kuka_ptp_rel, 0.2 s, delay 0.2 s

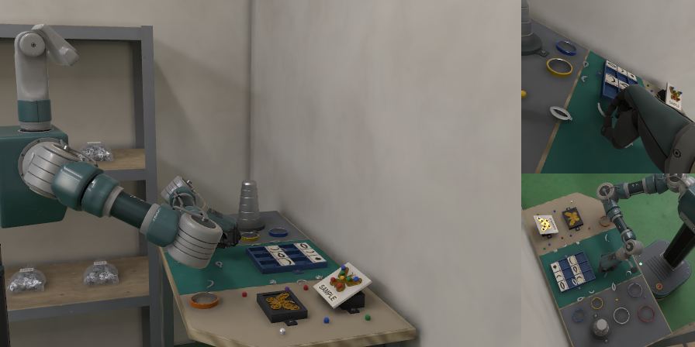R joints 60 36 -78 119 20 -99 100, 528 -69 22, 18 4 -98, 89 -44 14, 0, tips 18 38 106, 19 52 108, 7 44 70, -10 40 62, -21 39 56. Torso joints 661. Base. Camera -128 -1411 573, 48 85 -22, 87 -49 1

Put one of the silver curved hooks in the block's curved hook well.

; hold
